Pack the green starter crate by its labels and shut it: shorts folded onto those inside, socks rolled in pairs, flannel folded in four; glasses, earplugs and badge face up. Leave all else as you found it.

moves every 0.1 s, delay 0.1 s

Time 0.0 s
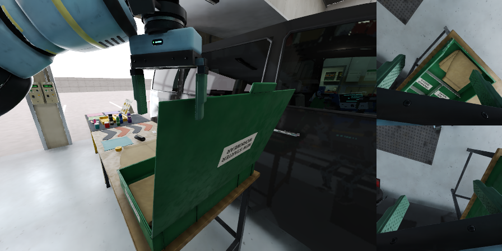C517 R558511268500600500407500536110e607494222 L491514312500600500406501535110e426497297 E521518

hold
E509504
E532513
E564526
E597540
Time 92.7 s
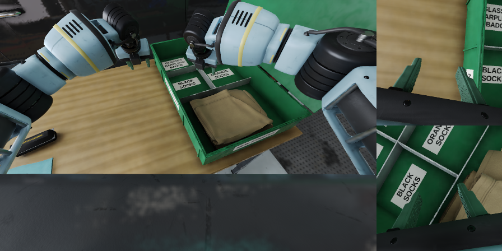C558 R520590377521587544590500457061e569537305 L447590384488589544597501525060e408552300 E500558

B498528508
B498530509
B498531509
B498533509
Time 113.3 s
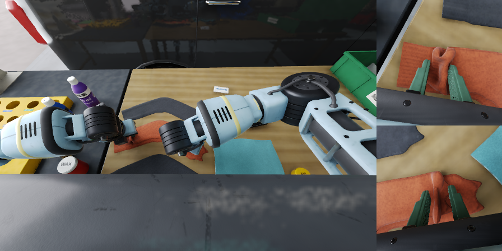C558 R505624308521591537587500451031e567557304 L438624316489594532594500533031e374568268 E500558

R506499497 L494500498
R506499497 L494499498
R506499497 L494498498
R505498497 L494498497
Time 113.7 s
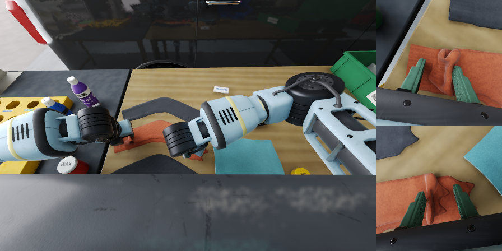C558 R508623306521591537587500451046e570557304 L435624315489594532594500533047e372567265 E500558

R505497497 L493497497
R504489497 L495490499
R503481499500500500503 L497481500500500500503
R502477499 L498477499
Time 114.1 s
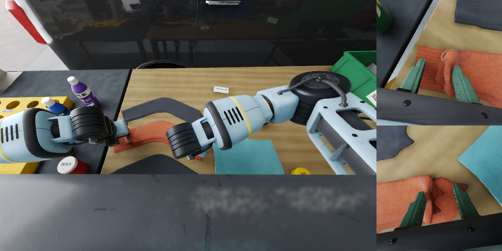C558 R510621305520591537587500451046e572556304 L432621314489594532594500533047e370565263 E500558

R501477499500500500504e501483502 L498478499
R501477499e499476503 L498477500
R501479500e499473503 L499479500
R501488499e499483501 L499487500
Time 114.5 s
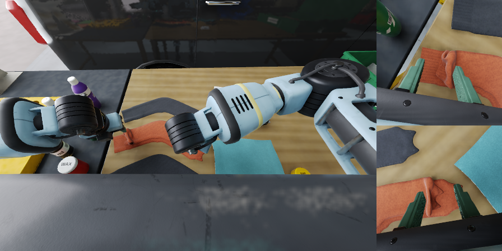C558 R511611305520591537587500451050e573548305 L431611314489594532594500533050e368561263 E500558

hold
R500500500
hold
hold
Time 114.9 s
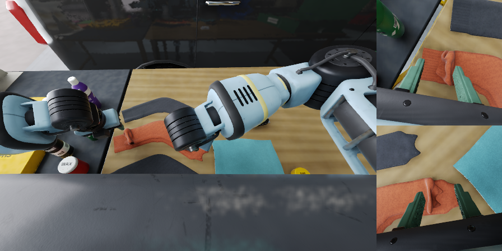C558 R511608305520591537587500451050e573544305 L431608314489594532594500534050e368559264 E500558

hold
R495506503500500500493 L506506499500500500494
R490513505500500500486 L511513499500500500487
R488516506 L513516499
R488515506500500500493 L513515499500500500493
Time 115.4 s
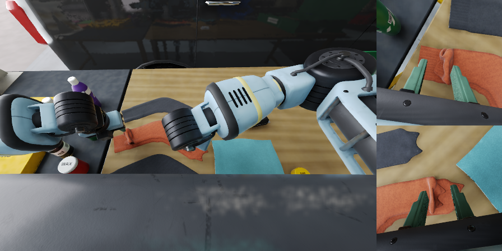C558 R509611306521591537587500451036e570546305 L434611313489594532594500533037e370562265 E500558

R487515506 L514515499
R488515505 L513515499
R493514503 L508514500
R498514501 L503514500e502503501
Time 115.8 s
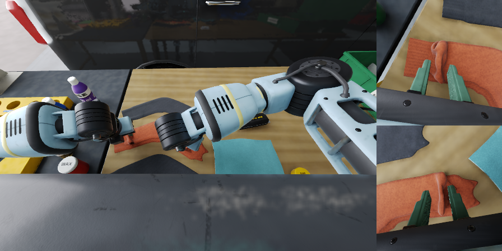C558 R503617308521591537587500451029e565550305 L439618313489594532594500534030e374567269 E500558

R500514500 L500514500
R500514500 L500513500
R500513500 L500514499
R500513500 L500513500
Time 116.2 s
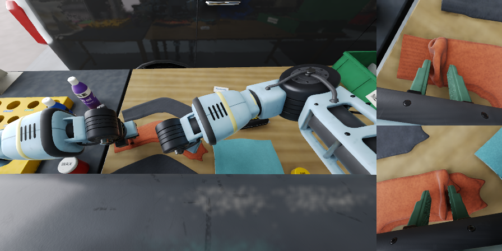C558 R503624309521591537587500451029e564554304 L440624313489594532594500534030e375569269 E500558

R500508500 L500508500
R501503500500500500508 L500503500500500500508
R502501499 L498501499
R503501498500500500511 L496501499500500500508
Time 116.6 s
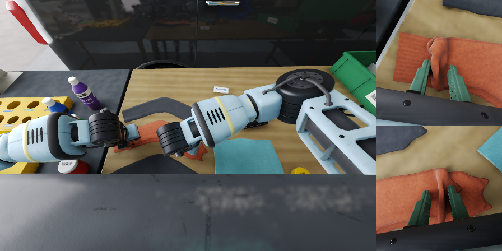C558 R503627309520591537587500451035e564556304 L440627313489594532594500534037e375570268 E500558

R504501498 L495501499
R504501498500500500508 L495501498500500500509
R505501498 L495501498
R504501498500500499508 L495501499500500500508
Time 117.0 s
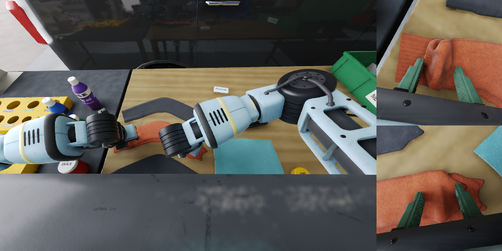C558 R504627308520591537587501451053e565556304 L438627312489594532594500534054e374570267 E500558

R504501498 L495501499
R504501498499500500508 L495501498500500500508
R505501498e504497501 L495501498
R505501498500500500508 L495501498500500500508
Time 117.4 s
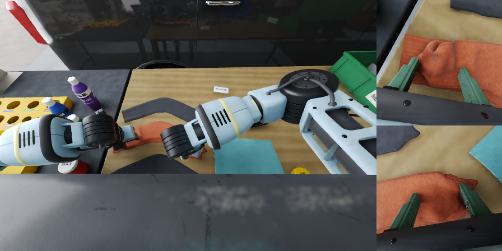C558 R506627307521591537587500451069e567556304 L437627312489594533594499533069e372569265 E500558

R505501497 L495501499
R504501498 L495501499
hold
R502499499 L498499499
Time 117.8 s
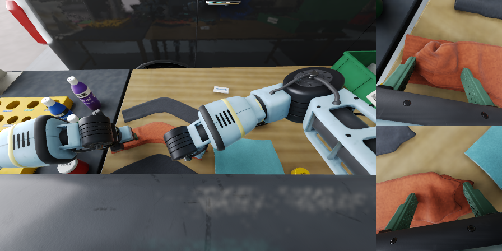C558 R507627306520591538587501451077e568555304 L435627311489594533594499533077e371568263 E500558

R501488500 L499489500
R499476501 L501477501
R498471501 L502470501
R499471501 L502470500e500487507
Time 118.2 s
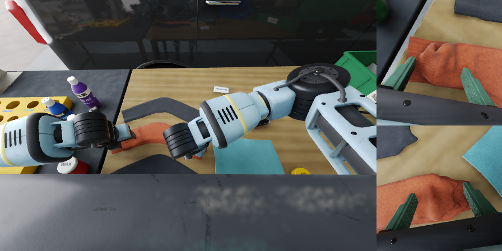C558 R508621306520591537587501451077e568552304 L435622311489594533594499533077e370566264 E500558

R498471501 L501471501e500486507
R498473501 L501474501499500501500
R499483501 L501484500
R500495500 L501495500500500500500
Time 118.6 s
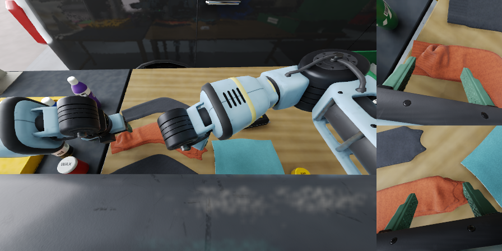C558 R507609306520591537587500451077e569545305 L435609311489594532594500533077e370561266 E500558

hold
hold
R500503514498500501493 L500503513499500500494
R500506527497500501487e508498499 L500505527498499499488
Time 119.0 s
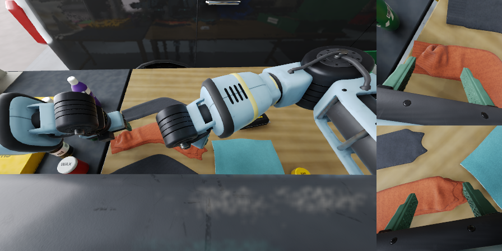C558 R507607306521591537587500451077e569544305 L436608311489594532594500533077e370560267 E500558

R501507532497499501500 L501506533497498499500
R500506532498499502494 L501506532497499499493
R500506531497499502500 L501506531498499499500
R499505531497499502494 L500505531498499499494
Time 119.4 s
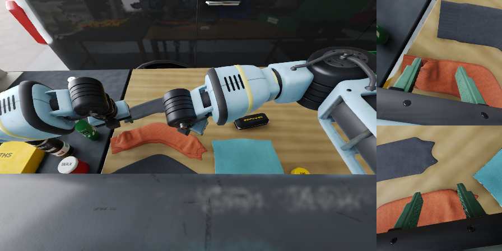C558 R507611319518592533588500452058e572545305 L436611324489595528594500535058e375562272 E500558

R499506531498499502500 L501505531498499499500
R500507531498499501494 L501506531498498499494
R500506531498499501500 L501506531498498499500
R499507529498499502500 L500507530498499499500
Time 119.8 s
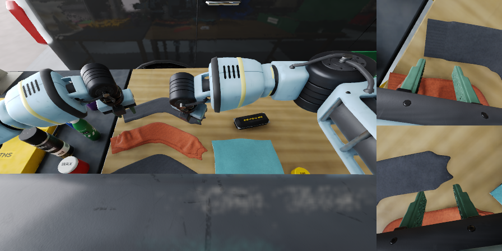C558 R507613333516594529588500453046e572546305 L436613338490596524593500537046e381564278 E500558

R499512522 L500512523
R500518515 L500518515
R500520511500500500500 L500521510
R500520510 L500520510
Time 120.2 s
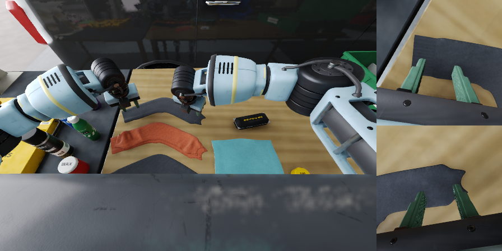C558 R506618343514595527589500454046e570550305 L436619348491597522592500538046e386566283 E500558

R500515506 L500515506
R500509502 L500509502
R500506500 L500505500
R500506500 L500506500
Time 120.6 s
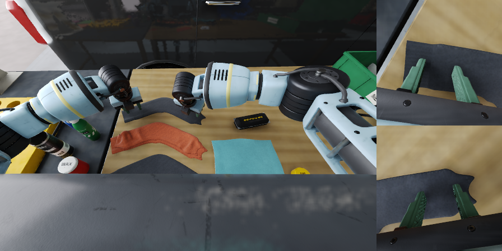C558 R506625346514595527589500454046e568554304 L436625351491597522592500538046e388568283 E500558

R500505500 L500507500e500499501
R500505500e499499501 L500506500
L500503500
R500501500
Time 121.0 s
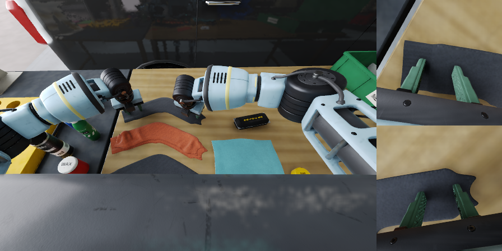C558 R506627346514595527589500454046e568554304 L436628351491597523592500538046e388568283 E500558

hold
hold
R498501500500500500490 L501501501500500500490
R497501501500500500490 L503501501500500500490
R496501502500500500490 L504501502500500500490
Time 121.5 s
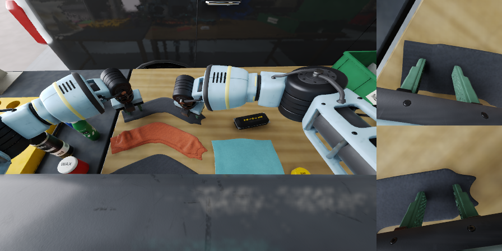C558 R506627346514595528589500454039e567554304 L436627351491597523592500538042e389568284 E500558

R496501502500500500490 L504501502499500500490
R496502502500500500490 L505501502499500500490
R497501502500500500490 L505501502500500500490
R497501502500500500490 L504501502501500500490
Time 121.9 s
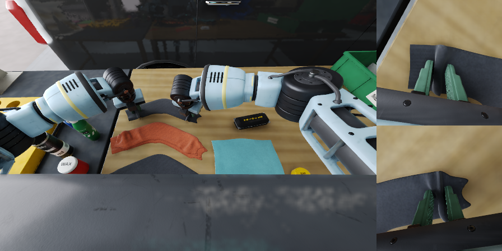C558 R504627347514595528589500454020e566554304 L438627352491597522592500538023e390569285 E500558

R496501503500500500492 L504501502500500500492
R496501502500500500495 L504501502500500500494
R496501502 L504501502
hold
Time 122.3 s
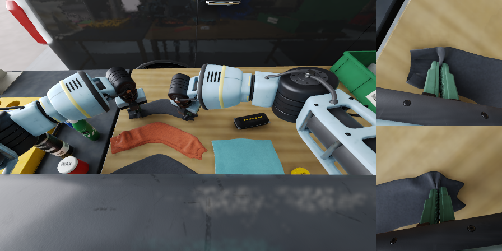C558 R503627348514595528589501454004e564554304 L440627353491597522593500538004e392569286 E500558

hold
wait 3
R500500500 L500499500
R500491497 L500490497
R500480494 L500480494
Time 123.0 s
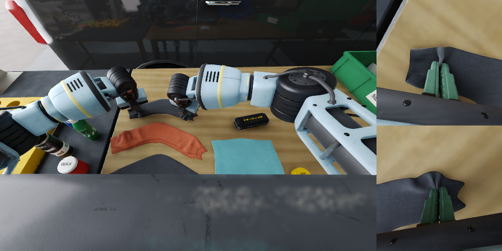C558 R502627348514595528589501454004e563554304 L440627353490597523593500538004e392569286 E500558

R501473493 L500474492
R501474493 L500474492
R500474493 L500474493
R500475492 L499475492
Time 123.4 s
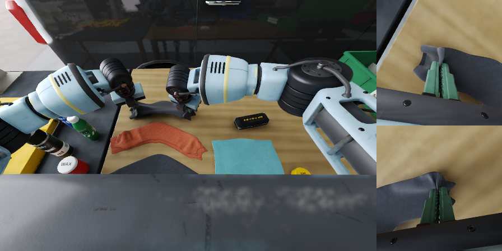C558 R502617345514595528589501454004e566549305 L441617350491597523593500538004e389565286 E500558

R500476487 L500475487
R500477482 L500477482
R500477479 L500478479
R501477479 L501477479
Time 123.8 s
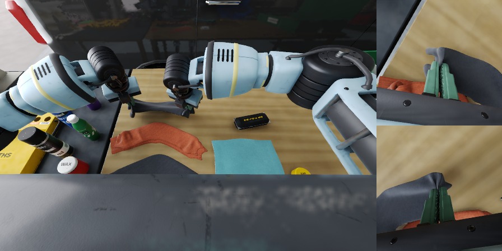C558 R502606339514595528589501454004e569543305 L441606344491597523592500538004e386561284 E500558

R501478479 L500477480
R500479481 L500480481
R500487489 L500488488
R500496497
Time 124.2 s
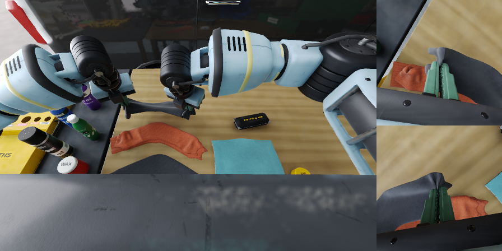C558 R502596330514595528589501454004e571538305 L441597335491597523592500538004e382558282 E500558

hold
L500500501
hold
hold
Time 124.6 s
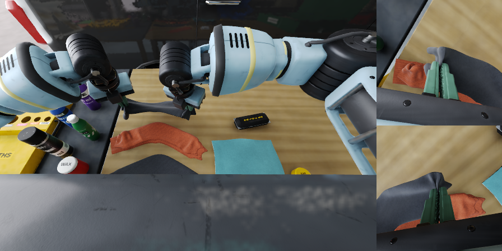C558 R503595329514595528589500454004e571537305 L441596334491597523592500538004e382557282 E500558

hold
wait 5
B499500500
B492500500
B478499500
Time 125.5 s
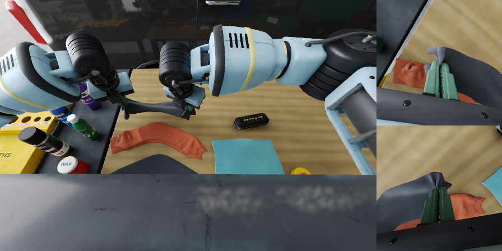C558 R502595329514595528589500454004e571537305 L441596334491597522592500538004e382557282 E500558

B463499499
B452498499
B445498499
B443498500
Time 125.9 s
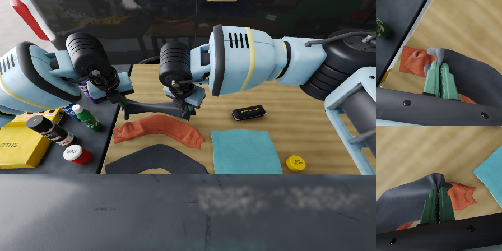C558 R502595329514595528589500454004e571537305 L441596334491597522592500538004e382557282 E500558

B448498500
B456499499
B468499499
B483499500
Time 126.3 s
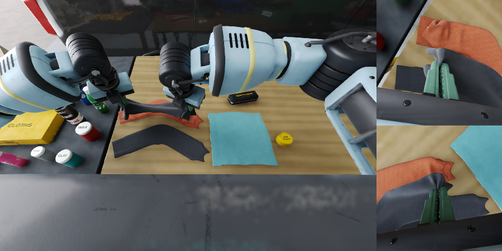C558 R502595329514595528589501454004e571538306 L441595334491597523592500538004e382558283 E500558

hold
R500502503499500500500
hold
hold
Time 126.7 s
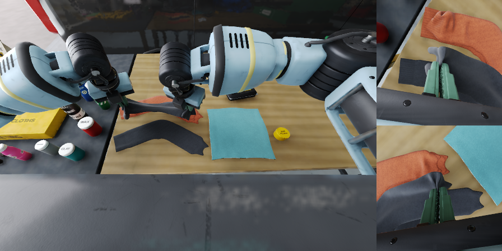C558 R502595329514595528589500454004e571537305 L441596334491597523592500538004e382557282 E500558

hold
hold
hold
hold
